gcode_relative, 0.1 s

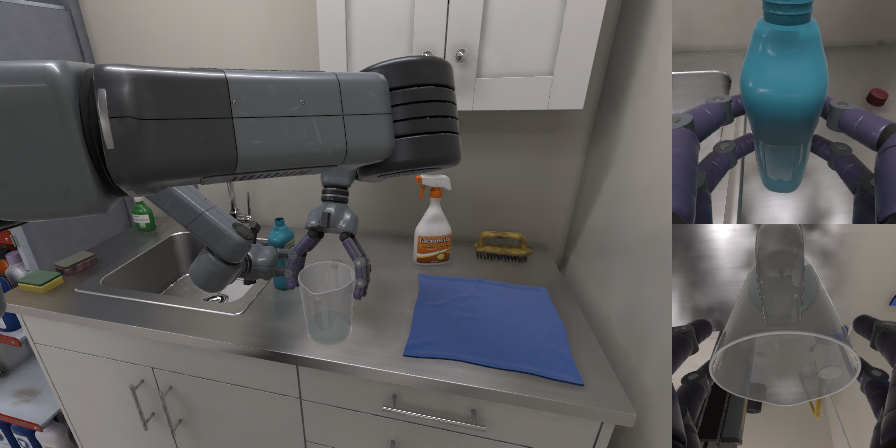R 531 -342 119, -42 1 -91, -4 -100 0, 130, tips 22 -76 176, 22 73 176, -22 74 176, -22 -74 176. L 683 -170 89, 92 -12 -38, -13 -99 0, 47, tips 22 33 175, 22 -33 175, -22 -34 175, -22 33 175. Camera -102 -555 548, 88 26 -40, 27 -96 -4

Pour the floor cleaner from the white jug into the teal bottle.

T1 G91 G1 X0.0 Y0.0 Z0.0 A0.0 B0.0 C0.0 S123.6
T1 M100 (thumb) 0.0 1.0 0.0
T1 M100 (index) 0.0 -1.2 0.0
T1 M100 (middle) 0.0 -1.2 0.0
T1 M100 (ring) 0.0 1.2 0.0
T2 G91 G1 X0.0 Y0.0 Z0.0 A0.0 B0.0 C0.0 S31.9
